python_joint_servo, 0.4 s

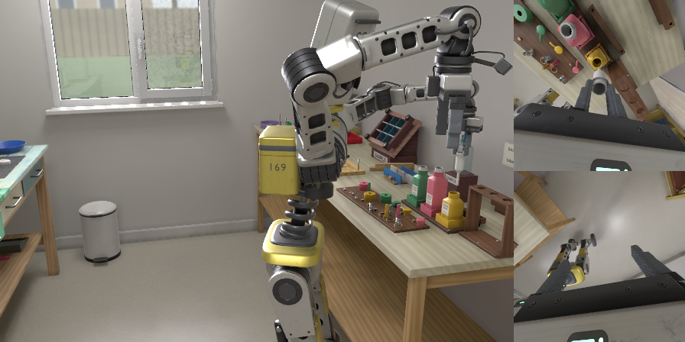R joints 8 137 17 96 141 -105 17, 301 -354 1331, 0 0 -100, 0 -100 0, 110. L joints 112 54 -102 80 -79 98 -92, 494 351 1129, 0 0 -100, 89 -46 0, 25. Torso joints 475. Base. Camera 105 -1325 1534, -18 94 -28, 98 18 -1
right.servo_j([0.148, 2.384, 0.296, 1.677, 2.462, -1.836, 0.300])
right.gripper.move(0.110)
left.servo_j([1.950, 0.949, -1.783, 1.392, -1.373, 1.704, -1.612])
left.gripper.move(0.025)
torso.move(0.475)
base.move(0.000, 0.000, 0.000)

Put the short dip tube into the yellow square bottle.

right.servo_j([0.149, 2.384, 0.297, 1.678, 2.462, -1.836, 0.300])
left.servo_j([1.922, 0.986, -1.791, 1.427, -1.392, 1.672, -1.617])
left.gripper.move(0.022)
